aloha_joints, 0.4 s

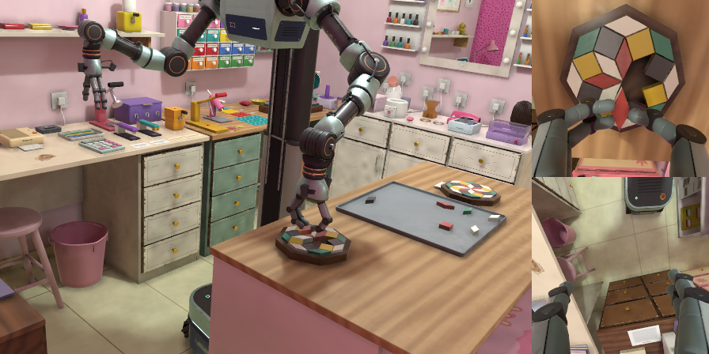R joints 29 7 86 7 -114 -91, 553 -283 241, 0 0 -100, 0 100 0, 126, tips 0 -75 146, 12 74 147, -12 74 147. L joints -16 53 74 58 -64 -93, 312 589 64, 0 1 -100, -19 98 1, 16, tips 0 18 130, 12 -15 131, -12 -14 131. Torso joints 931. Base. Camera 1190 1458 629, -60 -73 -33, -79 61 8
[-0.287, 0.932, 1.291, 1.017, -1.123, -1.623, 0.13, 0.000, 0.018, 0.130, 0.012, -0.015, 0.131, -0.012, -0.014, 0.131, 0.499, 0.122, 1.493, 0.119, -1.991, -1.582, 1.00, 0.000, -0.075, 0.146, 0.012, 0.074, 0.147, -0.012, 0.074, 0.147, 0.931, 0.000, 0.000, 0.000]

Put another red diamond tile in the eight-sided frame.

[-0.280, 0.927, 1.288, 1.012, -1.127, -1.624, 0.01, 0.000, 0.010, 0.126, 0.012, -0.008, 0.128, -0.012, -0.008, 0.127, 0.506, 0.121, 1.479, 0.116, -1.986, -1.584, 1.00, 0.000, -0.075, 0.146, 0.012, 0.074, 0.147, -0.012, 0.074, 0.147, 0.931, 0.000, 0.000, 0.001]
